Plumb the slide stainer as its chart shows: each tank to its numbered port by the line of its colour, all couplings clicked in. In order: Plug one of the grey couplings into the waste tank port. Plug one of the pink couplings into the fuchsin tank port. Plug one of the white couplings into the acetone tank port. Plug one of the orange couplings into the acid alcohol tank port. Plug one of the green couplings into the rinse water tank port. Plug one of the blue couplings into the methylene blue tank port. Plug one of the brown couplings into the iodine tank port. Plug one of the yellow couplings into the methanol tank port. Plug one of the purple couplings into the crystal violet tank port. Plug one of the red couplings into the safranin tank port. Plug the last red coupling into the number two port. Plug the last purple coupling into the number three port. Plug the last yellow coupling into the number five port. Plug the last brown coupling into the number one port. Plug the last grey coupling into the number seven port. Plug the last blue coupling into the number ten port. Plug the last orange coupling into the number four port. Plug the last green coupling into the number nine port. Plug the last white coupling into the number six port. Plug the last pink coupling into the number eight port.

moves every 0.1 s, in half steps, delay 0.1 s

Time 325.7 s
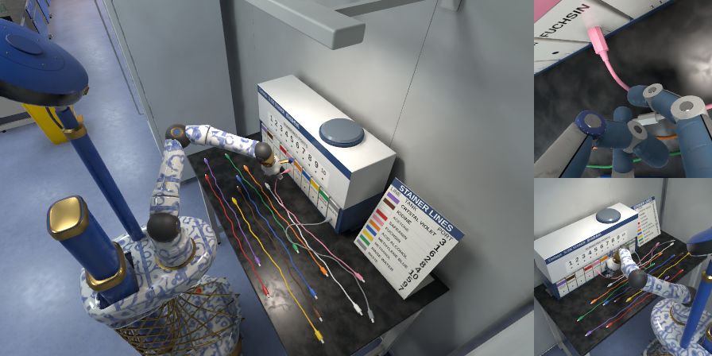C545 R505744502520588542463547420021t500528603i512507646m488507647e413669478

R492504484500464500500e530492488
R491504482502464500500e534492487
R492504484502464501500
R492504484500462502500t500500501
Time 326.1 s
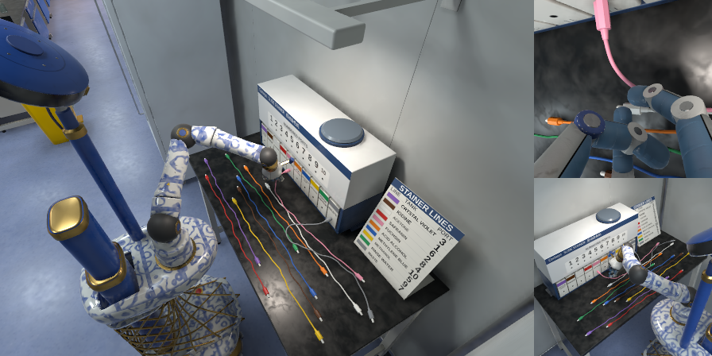C545 R503745498508588547486548413021t500528602i512507646m488507647e419667476

R492506484500462500500
R492506484502464500500
R492506484502464501500
R492506485500464502500t500500499e532508496
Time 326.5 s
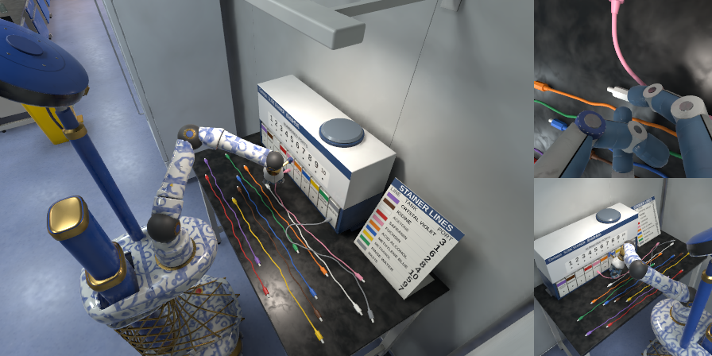C545 R501746495494587549511549414021t500528603i512507646m488507647e426667474

R493512487500466500500t500500498e527514499
R492520492502470500500t500500499
R493528496500474502500
R494532501500478502500t500500501
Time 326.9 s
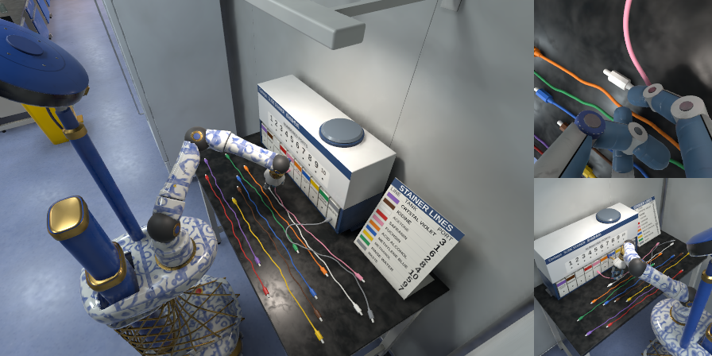C545 R499750492482587546532550419021t500528601i512507646m488507647e432669473

R493534506500484500500
R495530505500490500500
R499516502
hold
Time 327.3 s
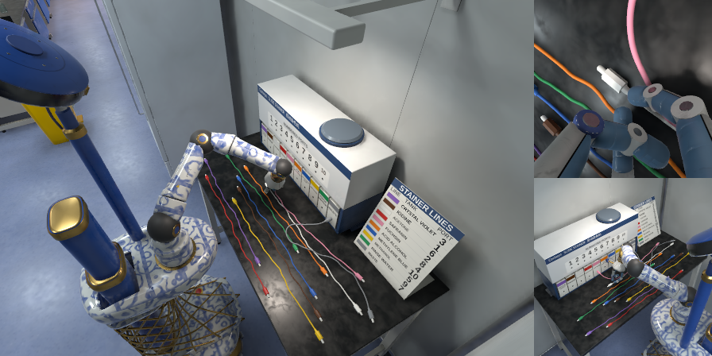C545 R497757493477587544540550423021t500528602i512507646m488507647e436673474

hold
Rt500500499
R498500500
R498504507
R497508511
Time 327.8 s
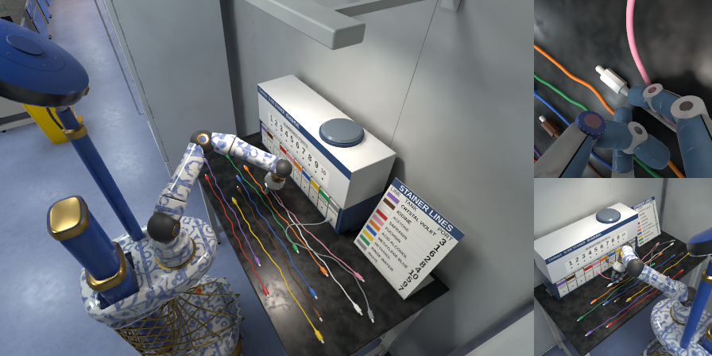C545 R497757493477587544540550423021t500528601i512507646m488507647e436673474

R497514511t500500501
R498516507
R499514504
R500512502
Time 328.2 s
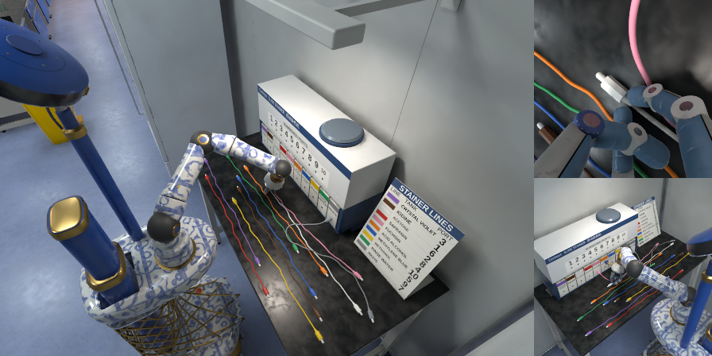C545 R496760495477587544540550423021t500528602i512507646m488507647e436675475

hold
Rt500500499i500502501m500502501
Ri500504502m500505502
Ri500505502m500507502
Ri491499498m509500497
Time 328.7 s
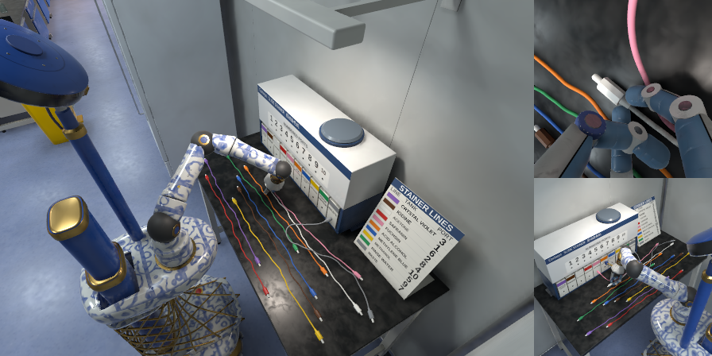C545 R497761495477587544540550423019t500528601i511505646m488505646e436675475

Rt500500501i481492488m519492488
Ri483492489m517492489
R498502500i485495491m515495491
Ri486499493m514499493
